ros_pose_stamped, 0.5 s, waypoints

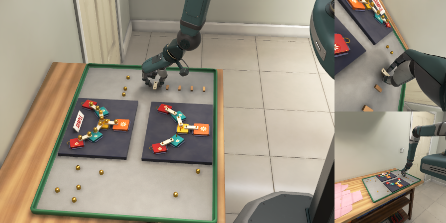R 594 -147 25, 1 -22 -98, 100 1 0, 7, tips 15 31 124, 16 63 125, 6 44 74. Base. Camera 429 1045 945, 8 -75 -66, -100 -10 -1
pose: {position: {x: 0.5945, y: -0.1475, z: 0.0254}, orientation: {x: 0.700, y: 0.706, z: -0.077, w: 0.080}}
gripper: {position: 0.0074}
thumb: {thumb_x: 0.0153, thumb_y: 0.0308, thumb_z: 0.1245}
index: {index_x: 0.0156, index_y: 0.0626, index_z: 0.1253}
middle: {middle_x: 0.0063, middle_y: 0.0437, middle_z: 0.0745}
base: {forward: 0.0000, left: 0.0000, turn_left: 0.000}

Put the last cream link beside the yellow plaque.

pose: {position: {x: 0.5943, y: -0.1469, z: 0.0240}, orientation: {x: 0.700, y: 0.705, z: -0.077, w: 0.081}}
gripper: {position: 0.0002}
thumb: {thumb_x: 0.0153, thumb_y: 0.0368, thumb_z: 0.1245}
index: {index_x: 0.0156, index_y: 0.0586, index_z: 0.1253}
middle: {middle_x: 0.0062, middle_y: 0.0436, middle_z: 0.0740}
base: {forward: -0.0001, left: 0.0000, turn_left: 0.000}
